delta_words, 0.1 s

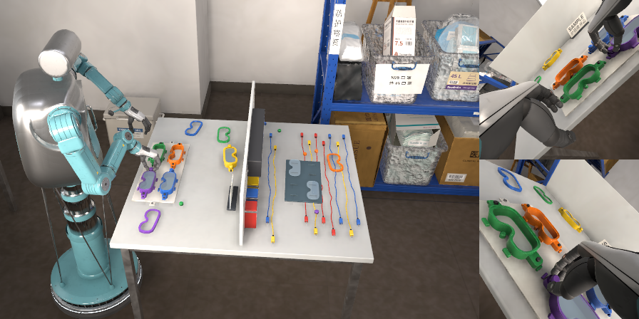R -413 1441 1857, 0 100 2, 98 0 18, 15, tips 15 29 125, 22 58 127, 4 60 126. L -502 1390 2090, 0 100 1, -100 0 9, 52, tips 15 -13 124, 21 -80 125, 4 -81 125. Base. Camera 1483, 0 60 80, 100 -1 0

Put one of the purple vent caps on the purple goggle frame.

R open 5t500498500i500502500m500502500 L tipaway 0t500500500i500501500m500500500 B500500500
